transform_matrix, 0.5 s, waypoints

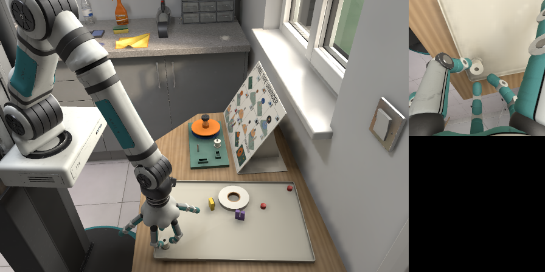R 424 -165 59, 0 0 -100, 40 -92 0, 39, tips 0 -27 146, 113 -37 129, 17 22 146, -16 23 146, -113 -37 129. Base. Camera 590 -693 820, -6 79 -60, 100 6 -2
matrix: 0.916 0.400 0.000 0.424 0.400 -0.916 0.000 -0.165 0.000 0.000 -1.000 0.059; gripper: 0.039; thumb: 0.000 -0.027 0.146; index: 0.113 -0.037 0.129; middle: 0.017 0.022 0.146; ring: -0.016 0.023 0.146; little: -0.113 -0.037 0.129
base: 0.000 0.000 0.000

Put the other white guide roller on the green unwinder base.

matrix: 0.914 0.405 0.002 0.424 0.405 -0.914 -0.001 -0.164 0.002 0.002 -1.000 0.023; gripper: 0.040; index: 0.112 -0.037 0.130; middle: 0.016 0.022 0.146; ring: -0.016 0.023 0.147; little: -0.112 -0.037 0.130
